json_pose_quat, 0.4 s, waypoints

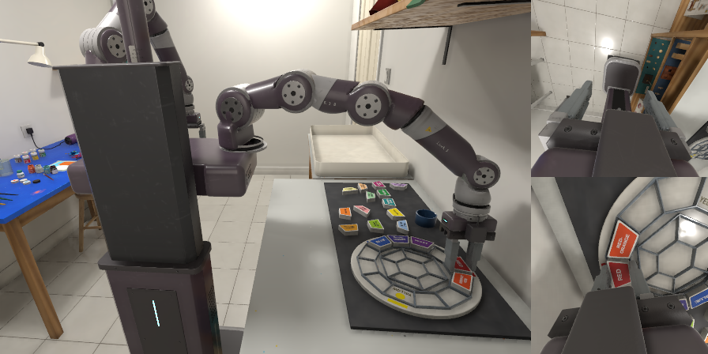R -97 -722 867, -11 1 -99, 0 100 1, 36. L 342 71 1023, 0 0 -100, 0 -100 0, 94. Base. Camera -718 -346 1342, 92 12 -38, 11 -99 -4
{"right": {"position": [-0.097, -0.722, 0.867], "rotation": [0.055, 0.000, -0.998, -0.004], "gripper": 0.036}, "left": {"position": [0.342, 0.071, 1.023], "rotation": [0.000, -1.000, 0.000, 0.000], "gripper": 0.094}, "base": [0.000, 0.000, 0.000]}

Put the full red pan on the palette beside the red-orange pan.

{"right": {"position": [-0.097, -0.721, 0.863], "rotation": [0.055, 0.000, -0.998, -0.003], "gripper": 0.051}}
